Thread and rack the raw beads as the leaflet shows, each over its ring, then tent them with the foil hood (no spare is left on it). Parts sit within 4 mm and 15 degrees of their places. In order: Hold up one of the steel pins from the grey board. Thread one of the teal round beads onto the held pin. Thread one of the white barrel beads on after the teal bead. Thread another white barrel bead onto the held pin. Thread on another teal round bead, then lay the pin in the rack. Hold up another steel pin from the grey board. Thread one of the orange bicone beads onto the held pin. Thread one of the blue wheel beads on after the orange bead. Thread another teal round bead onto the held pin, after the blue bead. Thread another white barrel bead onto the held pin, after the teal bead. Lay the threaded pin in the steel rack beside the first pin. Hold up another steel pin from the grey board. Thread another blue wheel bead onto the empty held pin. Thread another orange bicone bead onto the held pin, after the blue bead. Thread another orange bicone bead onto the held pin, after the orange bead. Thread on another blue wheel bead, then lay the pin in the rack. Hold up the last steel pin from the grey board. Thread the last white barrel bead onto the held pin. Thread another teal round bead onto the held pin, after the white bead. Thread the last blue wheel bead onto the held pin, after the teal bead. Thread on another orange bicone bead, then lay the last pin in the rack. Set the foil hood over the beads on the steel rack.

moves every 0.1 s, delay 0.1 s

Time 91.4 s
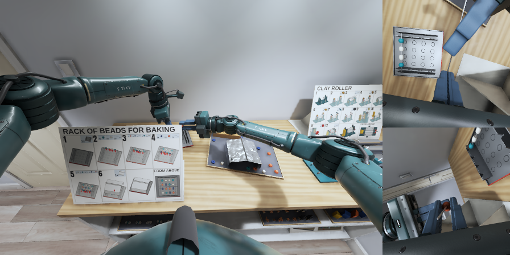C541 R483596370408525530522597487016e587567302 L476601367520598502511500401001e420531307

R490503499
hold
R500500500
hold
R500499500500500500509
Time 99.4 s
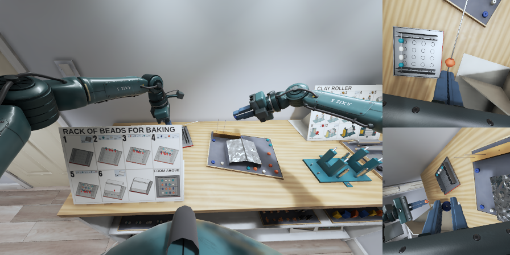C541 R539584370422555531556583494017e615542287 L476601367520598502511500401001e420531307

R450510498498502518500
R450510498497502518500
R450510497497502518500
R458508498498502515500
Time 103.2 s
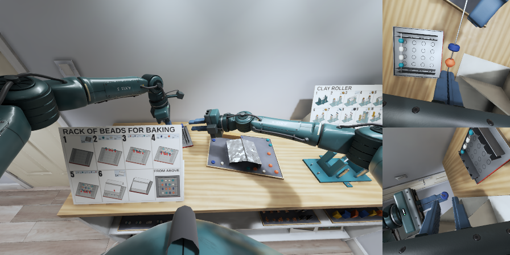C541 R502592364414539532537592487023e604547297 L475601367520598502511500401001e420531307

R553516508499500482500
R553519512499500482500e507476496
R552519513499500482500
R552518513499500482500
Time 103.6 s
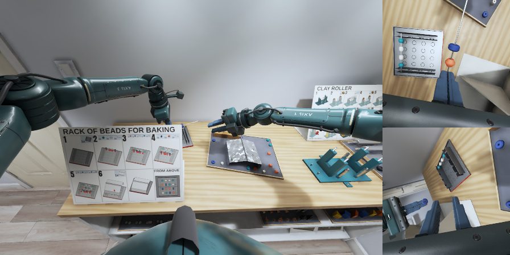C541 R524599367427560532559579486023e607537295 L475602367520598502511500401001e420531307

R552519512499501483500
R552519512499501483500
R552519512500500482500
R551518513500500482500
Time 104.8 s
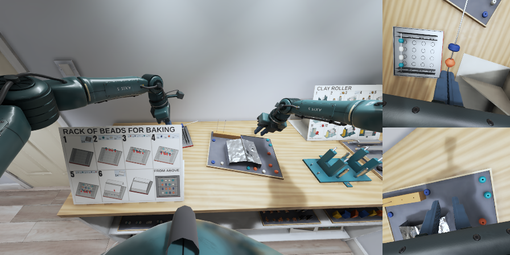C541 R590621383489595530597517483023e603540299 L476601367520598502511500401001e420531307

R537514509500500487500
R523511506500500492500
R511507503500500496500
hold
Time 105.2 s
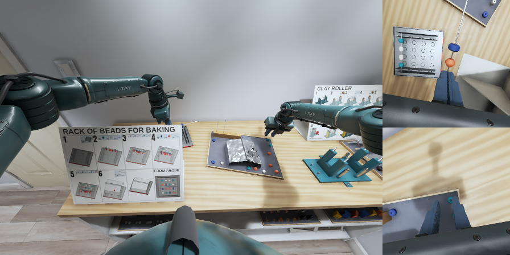C541 R604627387504595530599501483023e598545301 L476601367520598502511500401001e420531307

hold
hold
R500504501
R501510502
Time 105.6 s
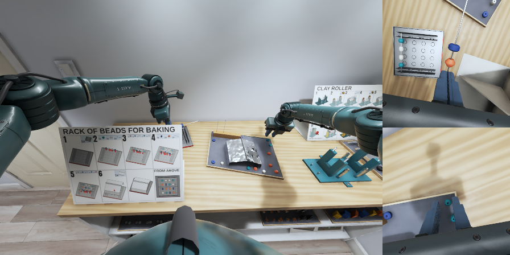C541 R604627387505595530599500483023e598545302 L476601367520598502511500401001e420531307

R500514501
R500515500
R500513500
R500510500
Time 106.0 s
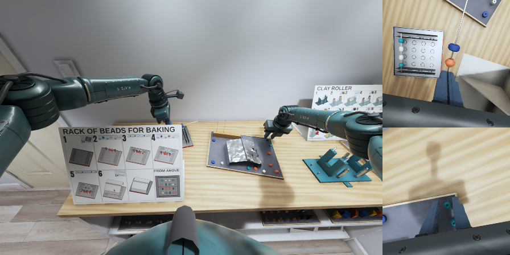C541 R604633387505595530599500483023e595550303 L476601367520598502511500401001e420531307

R500505501
hold
hold
hold
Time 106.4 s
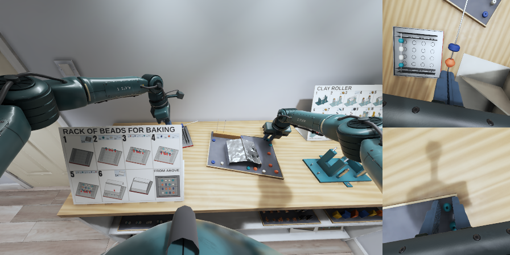C541 R604635387505595530599500483023e594551303 L476601367520598502511500401001e420531307

R500500500
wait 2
R500500499500500500490
hold
R500500500
hold
R499496500500500500497
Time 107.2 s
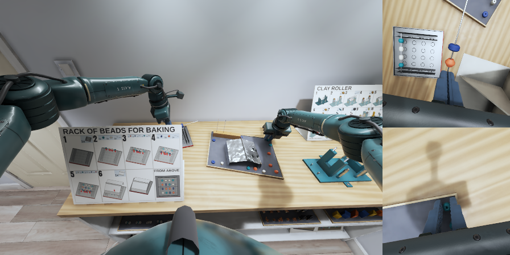C541 R604635387505595530599500483015e595551303 L476601367520598502511500401001e420531307

R498487500
R490477498500500504500
R476472495500500511500
R463470493499499517500
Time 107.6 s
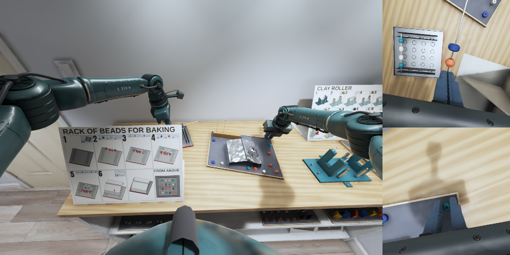C541 R601629387501595531599504483015e600544301 L476601367520598502511500401001e420531307

R457472492499499519500
R454473492499499519500
R454474492499498520500
R454474492499498520500
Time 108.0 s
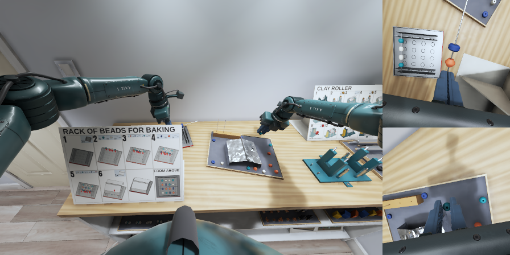C541 R583616383475592529594530485015e605540296 L476601367520598502511500401001e420531307

R453477491499498520500
R452479491499499520500
R451481491499499520500e503502498
R450482491499498520500
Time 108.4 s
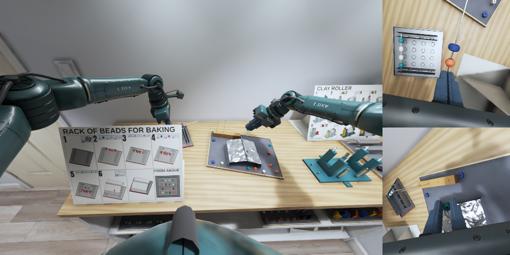C541 R563606379449582527582555486015e608540294 L476601367520598502511500401001e420531307

R450483491499498520500
R451483491499499520500
R451483491500498520500
R450482491500498520500
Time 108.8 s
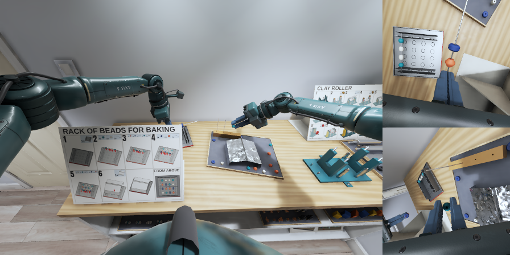C541 R542599376427564525563576487015e608544294 L476601367520598502511500401001e420531307

R450483490499498520500
R450483490499499519500
R451484491499499519500
R457487493500499517500
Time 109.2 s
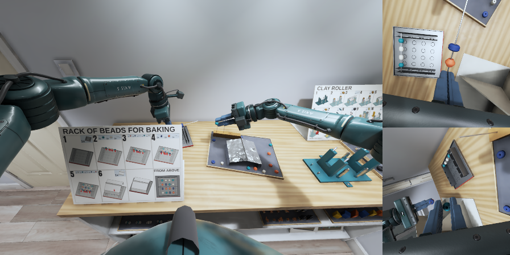C541 R521591371412541522540591487015e605552295 L476601367520598502511500401001e420531307

R469494495500499513500
R482498497500499508500
hold
hold
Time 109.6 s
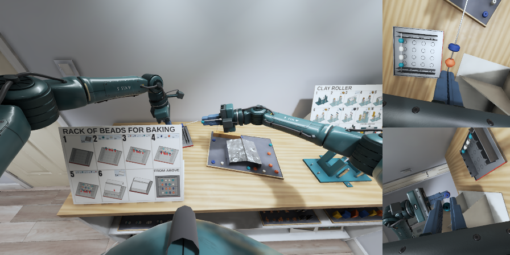C541 R509589369406526521524596488015e601558296 L476601367520598502511500401001e420531307

hold
R500500500
hold
R499500503
R498500505500500499500
R498501507
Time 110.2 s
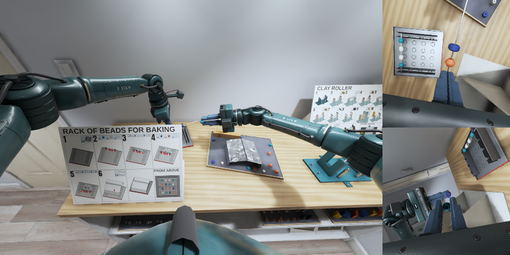C541 R509589370406527521524596488015e600558297 L475601367520598502511500401001e420531307

R498501507
R497501505
R496501503
R495501500
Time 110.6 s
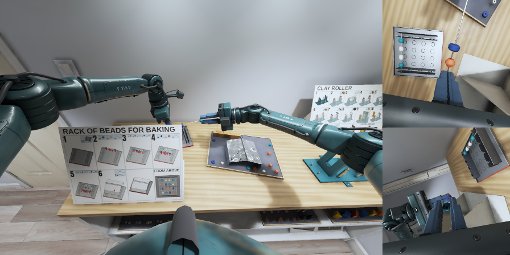C541 R508589373406527521525596488015e598558298 L476601367520598502511500401001e420531307

R493502499
R491503499
R487503499
R481505498
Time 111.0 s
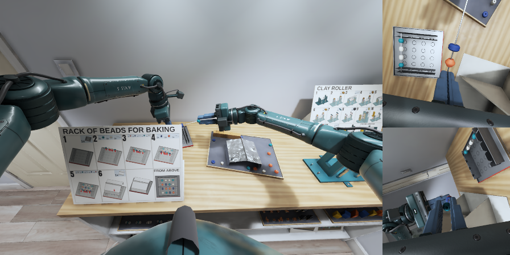C541 R505590372406527521525596488015e596559300 L476601367520598502511500401001e420531307

R475506497
R476506497
R480505498
R489503499
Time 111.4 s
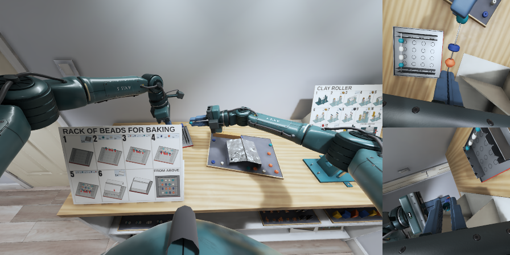C541 R495592371406527521525596488015e591561302 L476601367520598502511500401001e420531307

hold
hold
R500500500
R500500500500500500507
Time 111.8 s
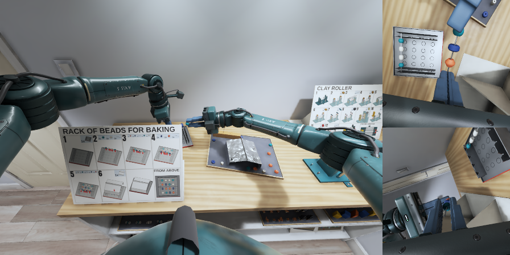C541 R493593371406527521525596487015e591561302 L476601367520598502511500401001e420531307

hold
hold
hold
R501500500
R508498497500501499500
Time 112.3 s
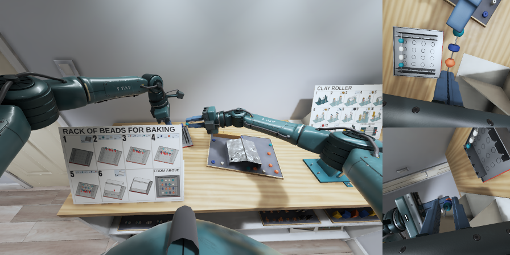C541 R493593371406527521525596487022e591561302 L476601367520598502511500401001e420531307

R515495494500501497500e516487495
R520493490500503492500e522472495
R521493486499505486500
R521495484498506483500
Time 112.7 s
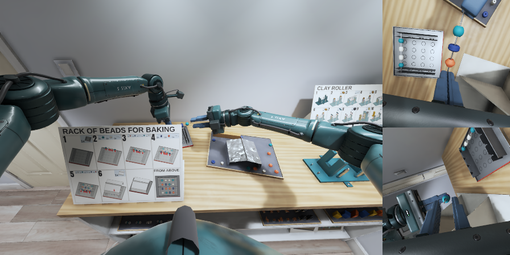C541 R501591367411538525536592486022e599550300 L475601367520598502511500401001e420531307

R522497485498506483500
R522498486498506483500
R523499486498506483500
R521500487498506483500
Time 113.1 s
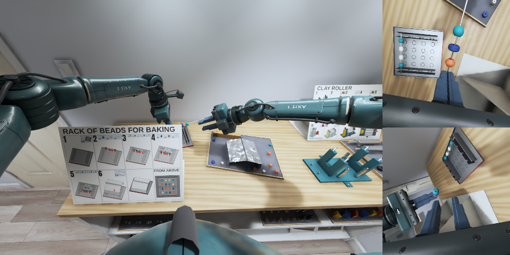C541 R510590361426559531555581479022e602527298 L475601367520598502511500401001e420531307

R519502488498506484500
R517506491499505485500
R514509493499505486500e475463500
R511511494498504488500e482478501
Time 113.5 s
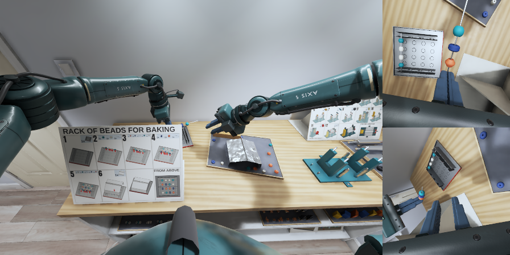C541 R517592357443574536570566473022e594506297 L476601367520598502511500401001e420531307

R508511494498504489500e490492502
R508514495499504488500e492498504
R508516496499505487500e488498506
R509519495499506486500e484498508
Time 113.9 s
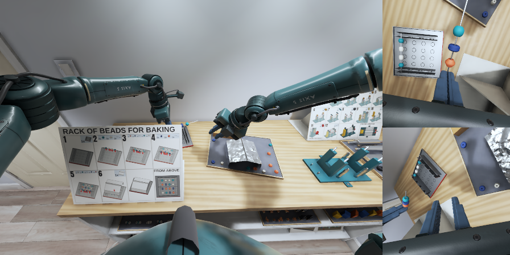C541 R521598354459583537578553467022e589504299 L475601367520598502511500401001e420531307

R511521494499506485500e482500509
R512522494499506484500e483505510
R512522494498507483500e484510512
R511523494498507482500e483513513
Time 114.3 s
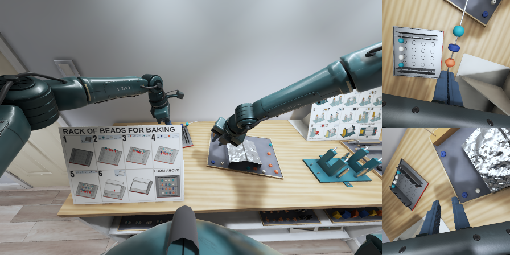C541 R526607352483591538585533459022e582506303 L475601367520598502511500401001e420531307

R511523494499506482500e481516514
R511523494499506482500e481519514
R511522494499507483500e481521513
R510520494499506485500e484521511
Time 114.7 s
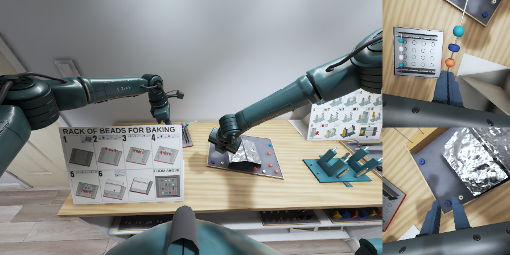C541 R531617349511593536586510450022e574514309 L476601367520598502511500401001e420531307

R507516495499504489500e488518508
R504511497500502494500e493512505
hold
hold
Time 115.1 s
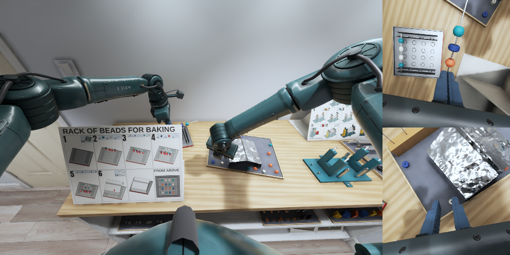C541 R533622348522591535585500447022e571519311 L476601367520598502511500401001e420531307

hold
R500500500499500500496
hold
R500500500500501500500
R500501500500503500500
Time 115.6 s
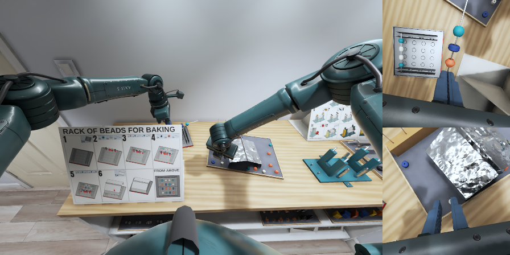C541 R533622348522591534585500447018e571519311 L476601367520598502511500401001e420531307

R501502499500506500500e503507501
R502503498500511500500e506515502
R503506497500515500500e505521503
R503511498500515500500e504524503
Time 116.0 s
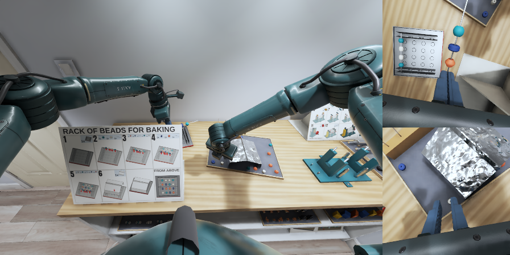C541 R533623347526591531577500437018e573524312 L476601367520598502511500401001e420531307

R502517498500512500500e503528503
R501522499e503529502
R501524499e503529501
R500521500501500500500e503524500 Le500500500
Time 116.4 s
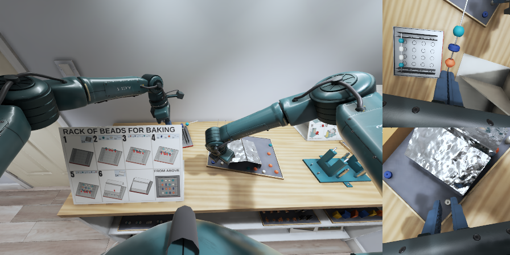C541 R534631346530591527568499427018e574536312 L475601367520598502511500401001e420531307

R500515500e503518499
R500508500
R500503500
hold
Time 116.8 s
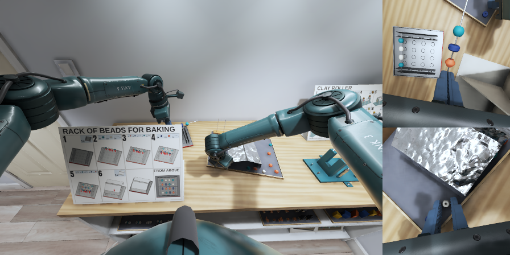C541 R534636346530591528568500426018e575541312 L475601367520598502511500401001e420531307

hold
R500500500500500500493
hold
hold
